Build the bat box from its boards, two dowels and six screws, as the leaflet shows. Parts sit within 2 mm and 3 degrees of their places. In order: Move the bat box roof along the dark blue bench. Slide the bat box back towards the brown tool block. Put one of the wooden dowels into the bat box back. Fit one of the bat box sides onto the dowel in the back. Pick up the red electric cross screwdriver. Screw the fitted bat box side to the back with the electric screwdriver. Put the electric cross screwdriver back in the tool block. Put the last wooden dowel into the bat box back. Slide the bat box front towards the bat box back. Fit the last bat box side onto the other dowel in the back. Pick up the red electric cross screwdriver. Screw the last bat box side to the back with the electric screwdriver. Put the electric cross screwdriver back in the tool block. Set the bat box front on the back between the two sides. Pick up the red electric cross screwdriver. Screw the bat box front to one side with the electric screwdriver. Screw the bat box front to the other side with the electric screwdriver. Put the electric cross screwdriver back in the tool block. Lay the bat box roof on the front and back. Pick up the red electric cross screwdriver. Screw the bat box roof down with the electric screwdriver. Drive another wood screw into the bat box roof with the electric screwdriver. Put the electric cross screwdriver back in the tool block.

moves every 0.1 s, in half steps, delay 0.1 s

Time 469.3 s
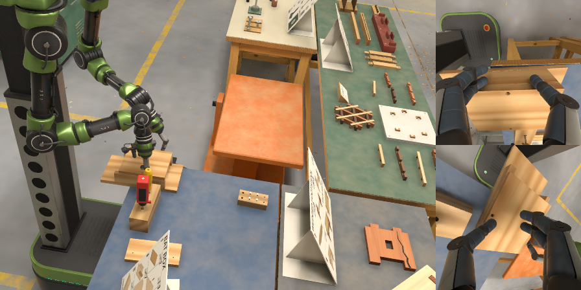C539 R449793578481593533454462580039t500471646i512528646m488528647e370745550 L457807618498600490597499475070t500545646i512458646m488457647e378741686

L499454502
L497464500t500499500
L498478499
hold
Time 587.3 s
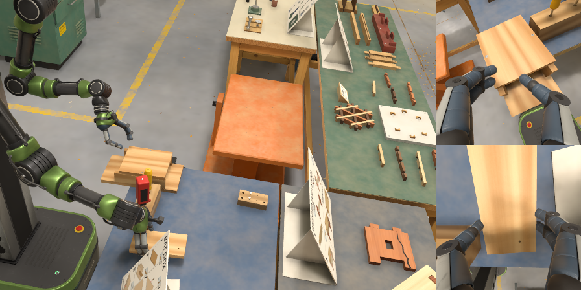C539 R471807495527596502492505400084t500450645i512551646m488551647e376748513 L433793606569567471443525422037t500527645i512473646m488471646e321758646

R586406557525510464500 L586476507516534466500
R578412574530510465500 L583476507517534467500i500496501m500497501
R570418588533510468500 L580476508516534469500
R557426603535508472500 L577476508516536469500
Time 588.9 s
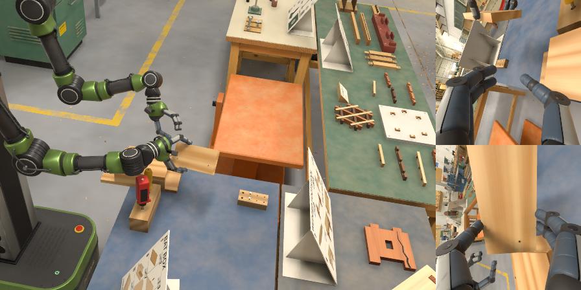C539 R493767567575553540482574435084t500450645i512551646m488551647e359758534 L481776608561538431444583497039t500529645i512472646m488472647e374758644

R431504588524512497500 L553468490518540476500
R441512563518506500500 L549466489518542479500
R458512540512504502500 L546468486518542479500
R475506521 L544466485518542479500
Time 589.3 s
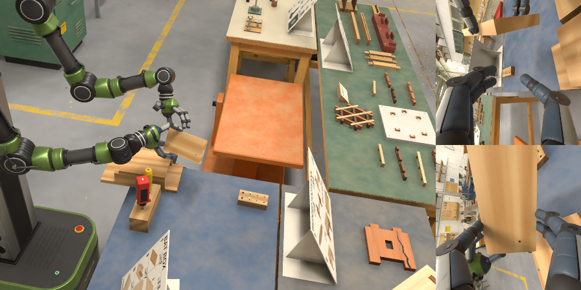C539 R482767581578547541479582447084t500450645i512551646m488551647e349760536 L490771607549539422457589517039t500529645i512472646m488472647e388753644

R488502508503500500500 L541466482518542479500
L538464480515542479500
L534464479515544479500
L532462477515544479500
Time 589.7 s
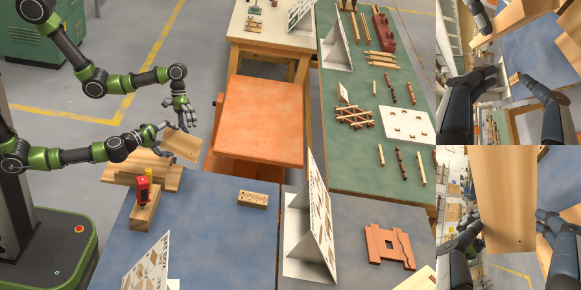C539 R480768583578547542478583448084t500450645i512551646m488551647e348760536 L497766604534541415474591534039t500529645i512472646m488472647e399746644

L528462476517544480500
L524462475517542480500
L519464474516542482500
L518466473516544482500
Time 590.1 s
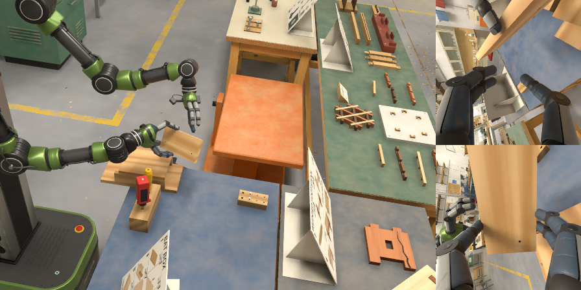C539 R480768583578546542479583448084t500450645i512551646m488551647e348760536 L501761600517546413494589546039t500529645i512472646m488472647e409739642

L513466472516544482500
L510468472518544481500
L507468470518544481500
L505470470518544481500
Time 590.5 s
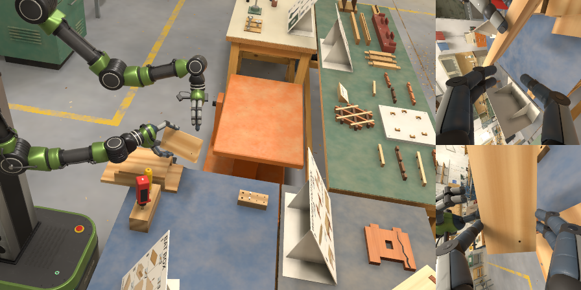C539 R480768583578546542479583448084t500450645i512551646m488551647e348761536 L504756596501553415515584553039t500529645i512472646m488472647e417731638

L502472470517544483500
L497474469519544484500
L495476469519542484500
L490480468521542484500
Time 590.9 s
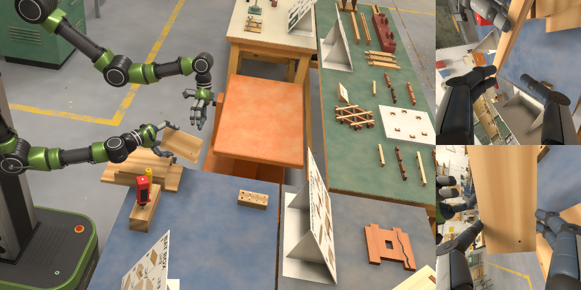C539 R480768583578546542479583448084t500450645i512551646m488551647e348761536 L504752591486562423536576554039t500529645i512472646m488472647e422725634

L489482470521542484500
L488484471520540486500
L488488474519536487500
L488490480513526490500
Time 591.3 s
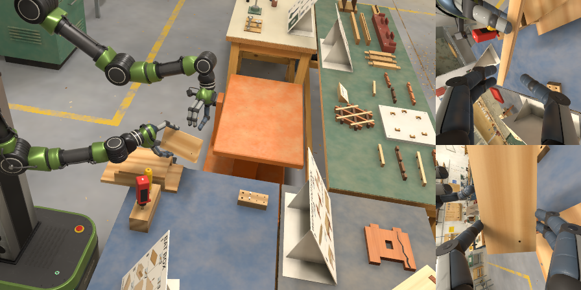C539 R480768583578546542479583448084t500450645i512551646m488551647e347761536 L502750587474572435555566552039t500529645i512472646m488472647e425720628

L492494485509518492500
R497498500
hold
hold
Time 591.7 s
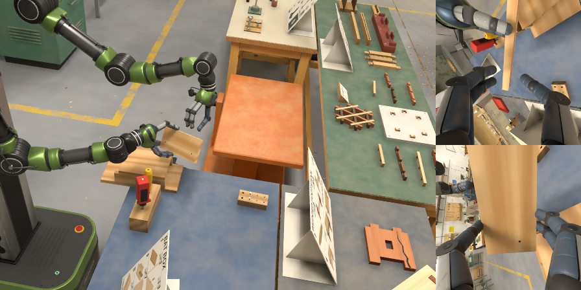C539 R480768583578546542479583448084t500450645i512551646m488551647e347761536 L501749584471576442562561549039t500529645i512472646m488472647e425719626

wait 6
L496496502
hold
hold
hold
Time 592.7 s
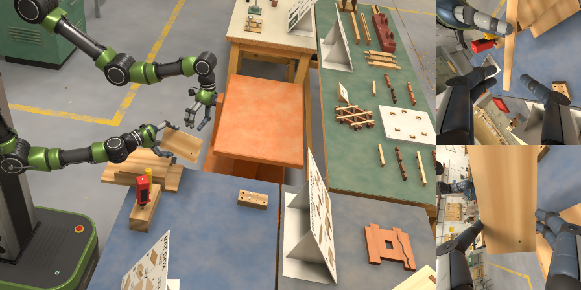C539 R480768583578546542479583448084t500450645i512551646m488551647e347761536 L501749585471576442562561549039t500529645i512472646m488472647e425719626

L493504496502500501500
L491510492
L486522483
L484530476502498501500
L482534472
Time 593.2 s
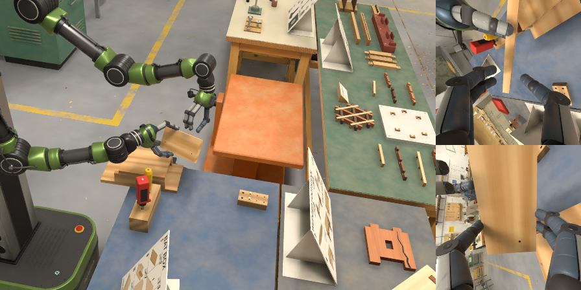C539 R480768583578546542479583448084t500450645i512551646m488551647e347761536 L500752583471576442562561550039t500529645i512472646m488472647e424721625

L482532474
L486524480
L490516487
L494508492
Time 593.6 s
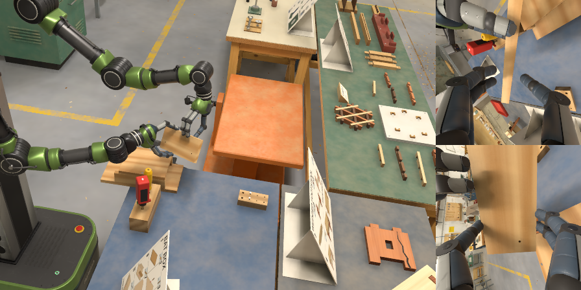C539 R480768583578546542479583448084t500450645i512551646m488551647e347761536 L498757579471576443561561550039t500529645i512472646m488472647e422723623

hold
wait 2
Lt500496500i500504500m500505500
Li500505500
Lt500496500m500505500
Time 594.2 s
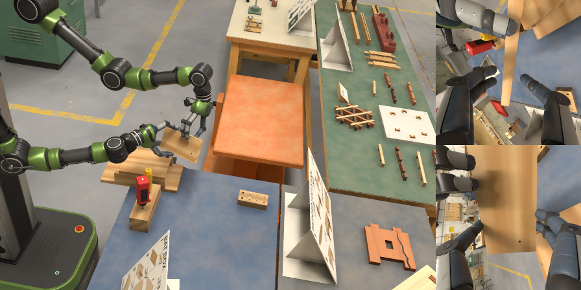C539 R480768583578546542479583448084t500450645i512551646m488551647e347761536 L498757578471576443561561550036t500527645i512474646m488475647e421723623

Lt500496500i500505500m500505500
Lt500496500i500505500m500505500
Lt500496500i500505500m500505500
Lt500496500i500505500m500505500
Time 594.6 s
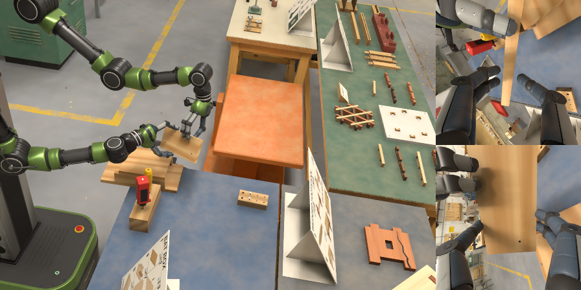C539 R480768583578546542479583448084t500450645i512551646m488551647e347761536 L498757578471576443561561550025t500522645i512480646m488481647e421723623

Lt500496500i500505500m500505500
Lt500496500i500505500m500505500
Lt500496500i500505500m500506500
Lt500496500i500505500m500506500
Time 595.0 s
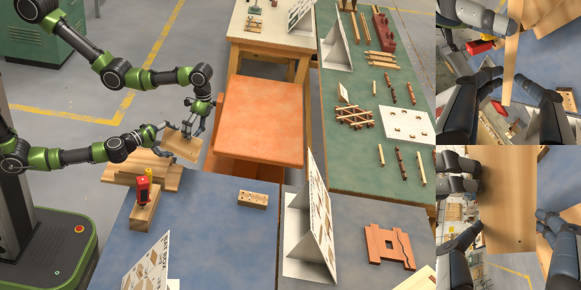C539 R480768583578546542479583448084t500450645i512551646m488551647e347761536 L498757578471576443561561550014t500517645i512486647m488486647e421723623

Lt500495498i500504498m500505498
Lt500482492i500514494m500514493
Lt500471483i500522488m500523487
Lt500468481i500525487m500526486
Li500525487m500526486
Lt500470482
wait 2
Rt500520499i500482500m500482500
Rt500501500i500500501m500500501
Rt500499500i500501500m500501500
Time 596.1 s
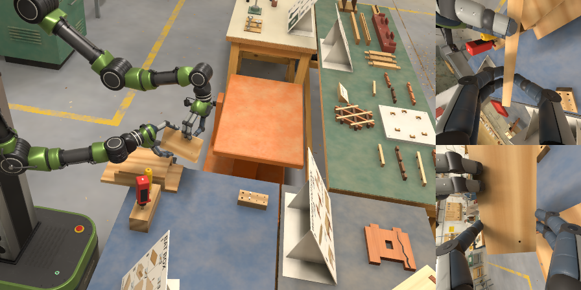C539 R480768583578546542479583448085t500449645i512551647m488551647e348760536 L498757578471576443561561550009t500514644i512488646m488488646e421723623

Rt500498500i500502500m500502500
Rt500497500i500503500m500503500
Rt500492500i500507500m500507500
Rt500487500i500510500m500511500
